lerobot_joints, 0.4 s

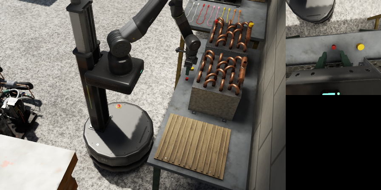R joints -37 53 100 0 27 38, 444 209 71, 0 0 -100, 1 100 0, 41. Torso joints 492. Base. Camera 601 -1128 1254, -23 64 -73, 94 33 0
{"j1.pos": -37.2, "j2.pos": 53.2, "j3.pos": 100.2, "j4.pos": -0.2, "j5.pos": 26.7, "j6.pos": 38.0, "grip.pos": 37, "t1.pos": 491.7, "forward.pos": 0.0, "left.pos": 0.0, "turn_left.pos": 0.0}

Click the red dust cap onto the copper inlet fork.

{"j1.pos": -37.3, "j2.pos": 54.1, "j3.pos": 100.0, "j4.pos": -0.3, "j5.pos": 26.2, "j6.pos": 38.1, "grip.pos": 37, "t1.pos": 491.7, "forward.pos": -0.2, "left.pos": -0.1, "turn_left.pos": 0.0}
